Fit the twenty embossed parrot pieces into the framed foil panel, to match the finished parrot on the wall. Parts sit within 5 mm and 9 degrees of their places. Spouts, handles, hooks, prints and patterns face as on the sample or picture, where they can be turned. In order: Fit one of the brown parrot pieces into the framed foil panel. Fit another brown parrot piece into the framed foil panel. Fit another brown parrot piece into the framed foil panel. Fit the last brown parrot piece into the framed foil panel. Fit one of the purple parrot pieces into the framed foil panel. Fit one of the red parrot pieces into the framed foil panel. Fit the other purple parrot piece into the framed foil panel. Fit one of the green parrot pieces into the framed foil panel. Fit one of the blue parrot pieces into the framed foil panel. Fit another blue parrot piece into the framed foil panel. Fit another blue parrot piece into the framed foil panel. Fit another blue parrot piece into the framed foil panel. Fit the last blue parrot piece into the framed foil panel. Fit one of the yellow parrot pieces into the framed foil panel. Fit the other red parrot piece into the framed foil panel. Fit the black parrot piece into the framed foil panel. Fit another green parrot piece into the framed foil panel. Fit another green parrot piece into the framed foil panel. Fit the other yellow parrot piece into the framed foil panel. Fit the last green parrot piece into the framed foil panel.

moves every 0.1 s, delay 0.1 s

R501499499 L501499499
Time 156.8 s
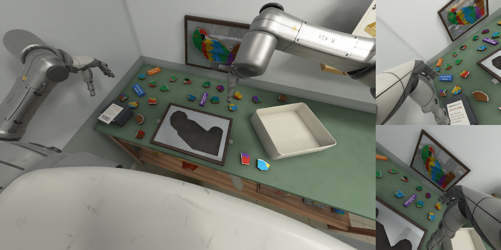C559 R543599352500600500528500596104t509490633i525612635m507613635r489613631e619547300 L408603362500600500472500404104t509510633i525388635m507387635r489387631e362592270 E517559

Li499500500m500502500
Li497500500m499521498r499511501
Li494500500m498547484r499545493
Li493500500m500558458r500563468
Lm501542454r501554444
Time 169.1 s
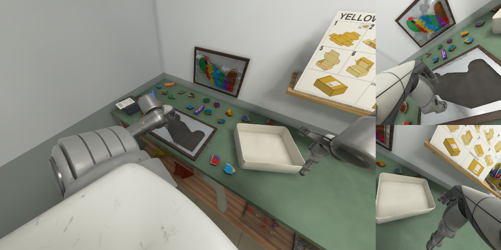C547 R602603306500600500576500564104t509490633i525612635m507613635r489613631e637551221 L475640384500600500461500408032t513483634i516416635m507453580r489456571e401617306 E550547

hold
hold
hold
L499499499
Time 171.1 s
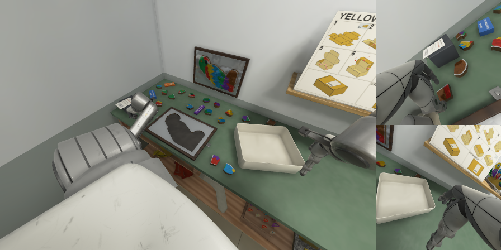C547 R602603306500600500576500564104t509490633i525612635m507613635r489613631e637551220 L418660410501600499585499447032t513483634i516416635m507453580r489456571e420629311 E550547

hold
hold
hold
L500502500
L500507500500501500500
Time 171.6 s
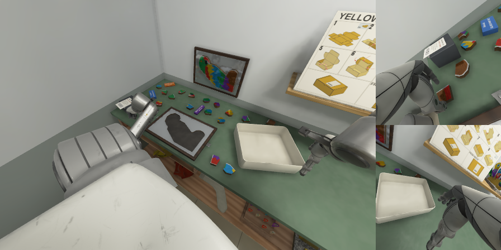C547 R602603306500600500576500564104t509490633i525612635m507613635r489613631e637551220 L417660410500600500585500448032t513483634i516416635m507453580r489456571e420629312 E550547

L500511500
L500512499t500498500i500501500
L500510499t501495500i500505500
L500507499t501492500i500508500
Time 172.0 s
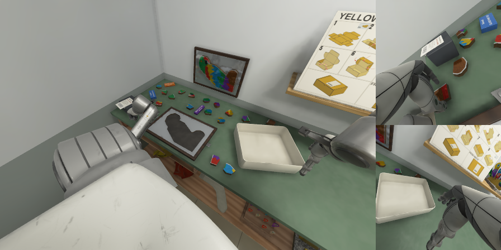C547 R602603306500600500576500564104t509490633i525612635m507613635r489613631e637551220 L417665411500600500585500447031t513482634i516417635m507453580r489456571e421630311 E550547

Lt502490500i500511500
Lt500499500i500501500
Lt500495499i501505499m500500498r500500498
L500499498t500494499i501506499m500500496r500500497
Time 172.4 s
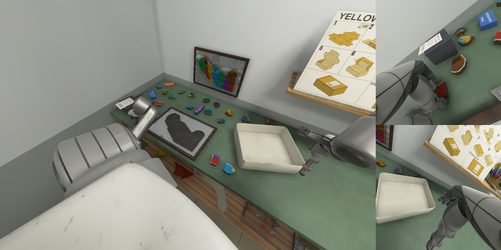C547 R602603306500600500576500564104t509490633i525612635m507613635r489613631e637551220 L417667411500600500585500447022t514476634i516423635m507453580r489456571e421630311 E550547

Lt500493499r500500497
Lt500494499i500507499m500500497r500500497
L500497499t500493499m500500497r500500497
L500491499t500493499m500500497r500500497
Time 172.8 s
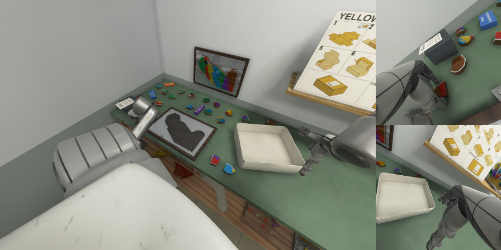C547 R602603306500600500576500564104t509490633i525612635m507613635r489613631e637551220 L417667411500600500585500447020t514474634i516425635m507453576r489456567e421630311 E550547

L500483499500501500500t500493499m500500497r500499497
L503479497500503500500t500493499i501507499m500500497r500499497
L507477495500507500500e491494500
L514479492500514500500t500493499m500499498r500499498
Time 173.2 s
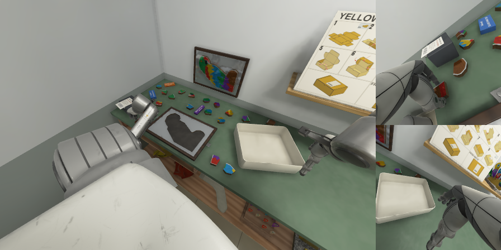C547 R602603306500600500576500564104t509490633i525612635m507613635r489613631e637551220 L418662411500600500584500446019t514474634i516425635m507453572r489455564e420630311 E550547

L520482489500520500500
L528486485500528500500
L534488483500535500500
L539491481500539500500e473488481
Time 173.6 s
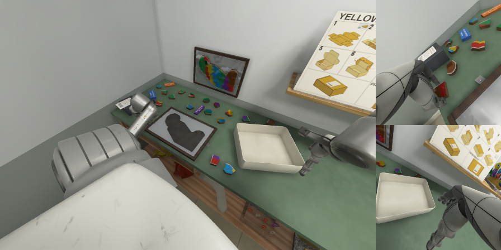C547 R602603306500600500576500564104t509490633i525612635m507613635r489613631e637552220 L428654406499600500560501420020t514474634i516425635m507452570r489454562e412627304 E550547

L541493480500541499500
L542496479499542499500
L542497479499542499500
L542498479500542498500
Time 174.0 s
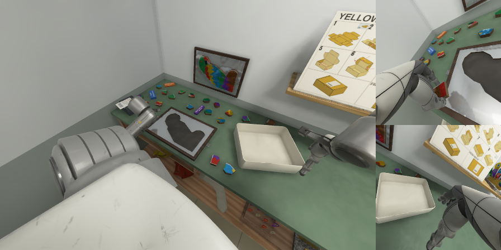C547 R602603306500600500576500564104t509490633i525612635m507613635r489613631e637551221 L443652399498600500513500401020t514474634i516425635m507452570r489454562e403622299 E550547

L542498479500542498500t500493498m500500499
L541499479500542498500t500493498
L542501479499542499500t500493498
L542501479499542499500t500493499
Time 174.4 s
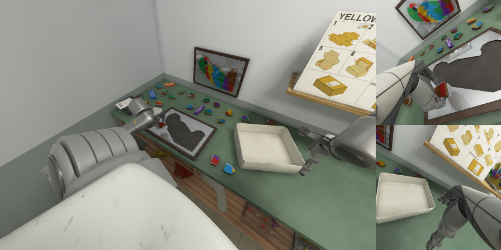C547 R602603306500600500576500564104t509490633i525612635m507613635r489613631e637552221 L463652390499600500447500415020t515474634i516425635m507452569r489454562e392608303 E550547

L542501479499542498500t500493499
L542501479500542498500t500493499
L542502480500543499500t500493499
L542502480499542499500t500493499e516474550
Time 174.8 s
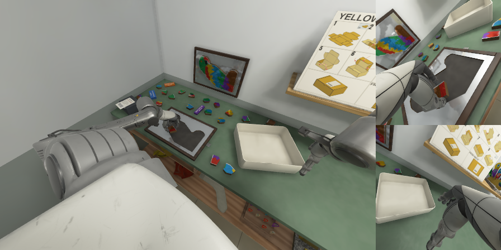C547 R602603306500600500576500564104t509490633i525612635m507613635r489613631e637552221 L479653382499600500411499454020t514474634i516425635m507452569r489454562e390598315 E550547

L542503480499542499500t500493499e525483549
L541503480499541499500t500493499e532492546
L540503481499540499500t500493499e538500542
L535504484499535499500t500493499
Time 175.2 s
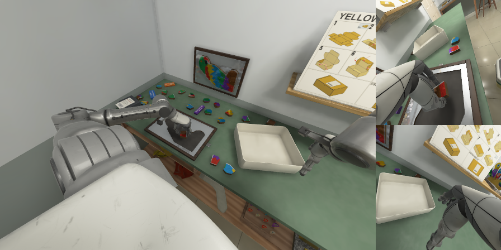C547 R602603306500600500576500564104t509490633i525612635m507613635r489613631e637551220 L496655374499600501401499513020t514474634i516425635m507452569r489454562e398590334 E550547

L529505486499529499500t500493499
L521505489500521499500t500493498
L514504492500514500500t500493498
L507503496500507500500t500493498
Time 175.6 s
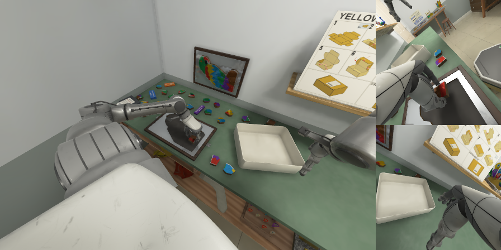C547 R602603306500600500576500564104t509490633i525612635m507613635r489613631e637551220 L509658368500600500417500555020t514474634i516425635m507452569r489454562e413594346 E550547

L503501498t500493499
L500500499t500493499
L499499499500500500500t500493499
Lt500493499
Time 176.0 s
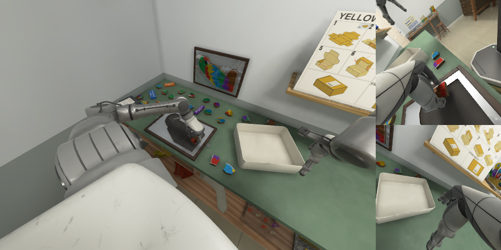C547 R602603306500600500576500564104t509490633i525612635m507613635r489613631e637551220 L510659367500600500419500559020t514474634i516425635m507452569r489454562e415594347 E550547

L500499499t500493499
Lt500493499
L500503499t500493499
L499507499500501500500t500493499
L499510499t500493499
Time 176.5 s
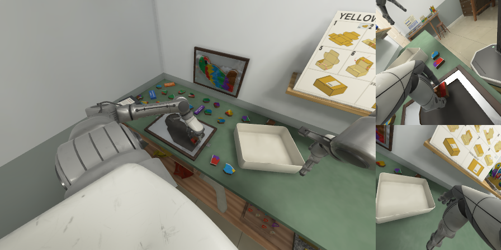C547 R602603306500600500576500564104t509490633i525612635m507613635r489613631e637551220 L510660367500600500419500559020t514474634i516425635m507452569r489454562e415595346 E550547

L499509498t499493499
L500506497t499493498
L500502496t500495499i501506499
L500501497t500498500i500502500
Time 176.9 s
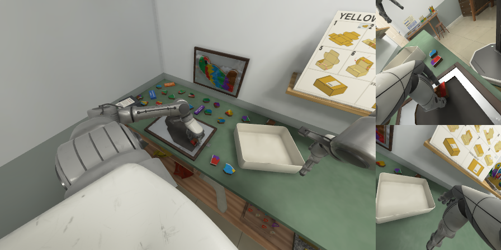C547 R602603306500600500576500564104t509490633i525612635m507613635r489613631e637551220 L510664367500600500420500560020t514474634i516425635m507452569r489454562e416597346 E550547

L500501498t500501500i500499500
hold
Li500498500
Lt500501500
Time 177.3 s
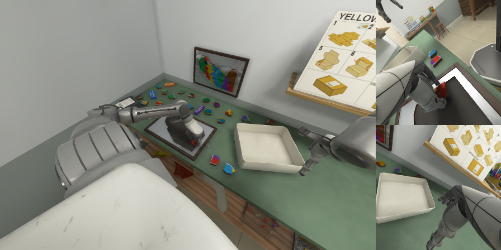C547 R602603306500600500576500564104t509490633i525612635m507613635r489613631e637551220 L510664367500600500420500560022t514476634i516425635m507452569r489454562e416597346 E550547

Lt500502500i500495500
L500500498t500504500i500493500m500501503r500501503
Li500492500m500501506r500501505
L500498498t500502500i500493501m500501508r500501506
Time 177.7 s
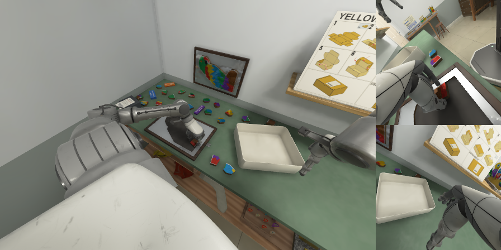C547 R602603306500600500576500564104t509490633i525612635m507613635r489613631e637551220 L510664367500600500420500560026t514479634i517421635m507453571r489455564e416597346 E550547

L500490496500497500500i499495501m500500507r500501506
L501480493500494500500t500501500i500497500
L501476488500489500500t499505500i500497500m500500502
L501477484501483500500t499506500i500496500m500500501r500500501
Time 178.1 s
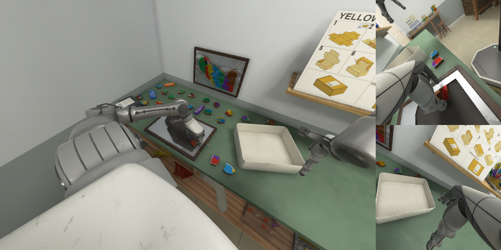C547 R602603306500600500576500564104t509490633i525612635m507613635r489613631e637551220 L510660365500600500417500556030t513480634i516415636m507453579r489456570e414595345 E550547

L501480478500475500500i500497500m500500501
L500481473500470500500e478511473
L497482468500467500500e479523462
L494482469500467499500e483529456
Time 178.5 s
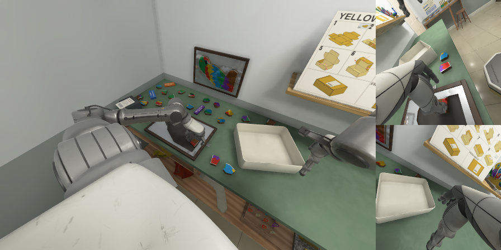C547 R602603306500600500576500564104t509490633i525612635m507613635r489613631e637551220 L510651356499600500402499520038t513486634i516412636m507453580r489456571e403597334 E550547

L491486480500476499500
L489492491501487500500
L488496497501493501500
L488496499500494500500
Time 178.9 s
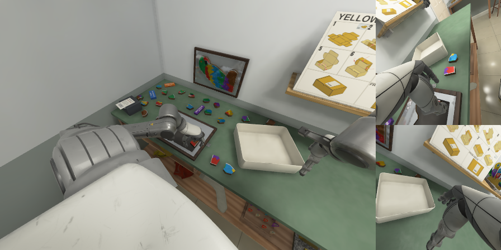C547 R602603306500600500576500564104t509490633i525612635m507613635r489613631e637552221 L507646350500600500400500491038t513486634i516412636m507453580r489456571e398603324 E550547

L488495498500494500500e491496492
L488494499501493500500e486478503
L488494501501492500500e481434529
L485493501500495500500e483400543
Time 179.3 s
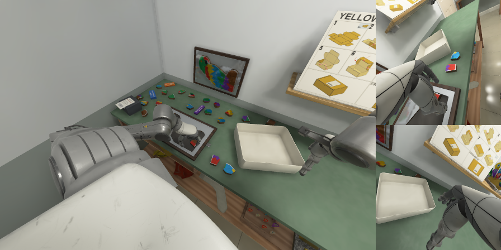C547 R602603306500600500576500564104t509490633i525612635m507613635r489613631e637551221 L502644349500600500402500481038t513486634i516412636m507453580r489456571e393598321 E550547

L476490506499498500500e488405529
L473487511499499500500e488432507
L477486512
L485489508
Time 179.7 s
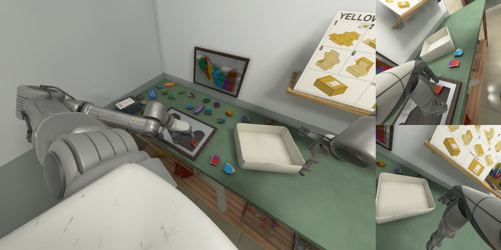C547 R602603306500600500576500564104t509490633i525612635m507613635r489613631e637551220 L493640352500600500403500476038t513486634i516411636m507453580r489456571e386563331 E550547

L493493504
L498496501
hold
hold
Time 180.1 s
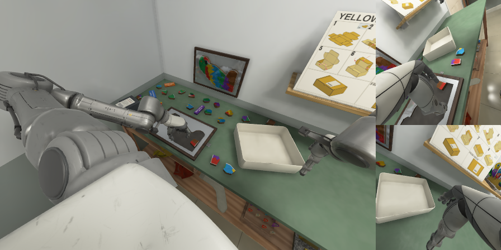C547 R602603306500600500576500564104t509490633i525612635m507613635r489613631e637551220 L490637355500600500403500476038t513486634i516411636m507453580r489456571e385555330 E550547

hold
B501499498
B507495489
L501499499 B515488475
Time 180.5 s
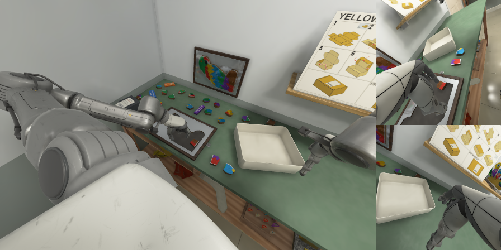C547 R602603306500600500576500564104t509490633i525612635m507613635r489613631e637551220 L490637355500600500403500476038t513486634i516411636m507453580r489456571e385555330 E550547

B524480461
B531473449
B537468438
B541463430
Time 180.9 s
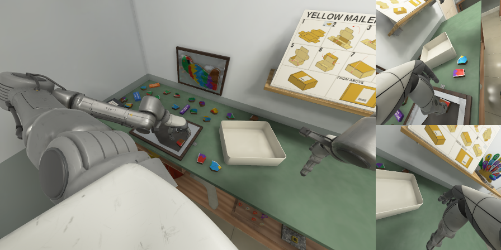C547 R603603305500600499577500564104t509490633i525612635m507613635r489613631e641552216 L491637355500600500403500476038t513486634i516411636m507453580r489456571e392556333 E550547

B544461426
B544460425
B542462427
B539465432
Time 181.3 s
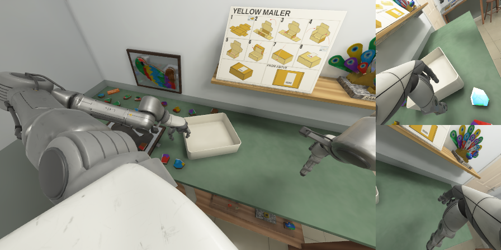C547 R602603305500600500576500564104t509490633i525612635m507613635r489613631e640551216 L490637355500600500403500476038t513486634i516411636m507453580r489456571e391555333 E550547

B535470440
B529475451
B522482464
B513489479
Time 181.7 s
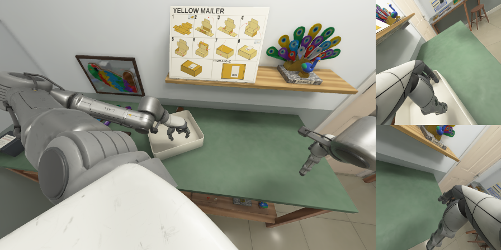C547 R601603306500600500576500564104t509490633i525612635m507613635r489613631e637551219 L489637355499600500403499476038t513486634i516411636m507453580r489456571e386555331 E550547

hold
hold
hold
hold
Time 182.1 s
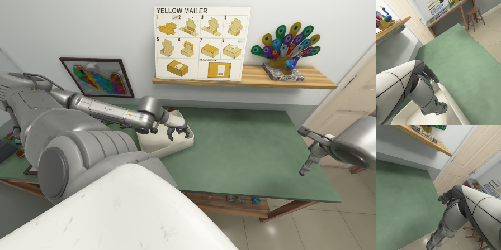C547 R601603306500600500576500565104t509490633i525612635m507613635r489613631e636551221 L489637355500600500403500476038t513486634i516411636m507453580r489456571e384555330 E550547

hold
hold
hold
hold
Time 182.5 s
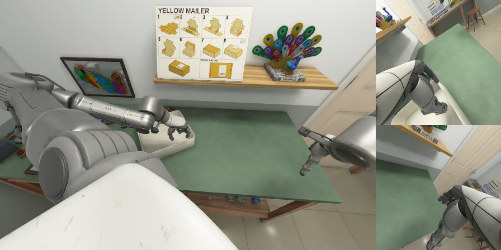C547 R602604306500600500577500564104t509490633i525612635m507613635r489613631e637551220 L490637355500600500403500476038t513486634i516411636m507453580r489456571e385555331 E550547

hold
hold
L501499502500497500500
L503498507500494500500
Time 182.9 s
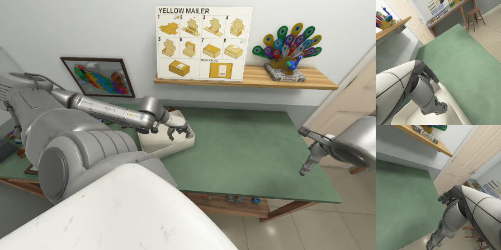C547 R602603306500600500576500564104t509490633i525612635m507613635r489613631e637551221 L490637355500600500403500476038t513486634i516411636m507453580r489456571e386555331 E550547

L504498515500488500500
L506498523500482499500
L508498531500476498500
L510497535501473496500
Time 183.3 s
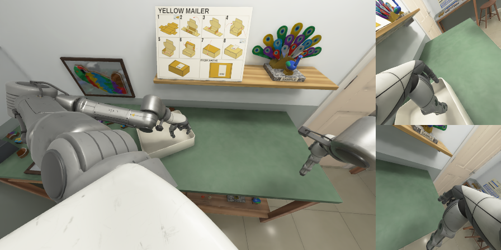C547 R602603306500600500576500564104t509490633i525612635m507613635r489613631e637551221 L492637363501600499410500456038t513486634i516411636m507453580r489456571e386568330 E550547

L511497535505472492500
L511497533509472489500
L510498531511473489500
L511499530512474490500
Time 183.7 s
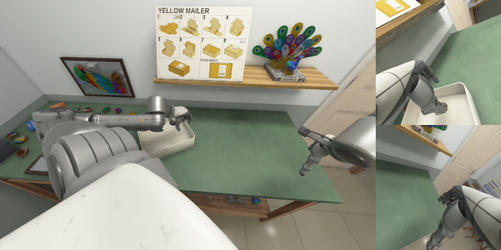C547 R602603306500600500576500564104t509490633i525612635m507613635r489613631e637551220 L497636379512599508435514425038t513486634i516411636m507453580r489456571e393595323 E550547

L512500530514474491500
L513501531515474492500
L514504531514475494500e554556488
L514507530512475496500e557545495
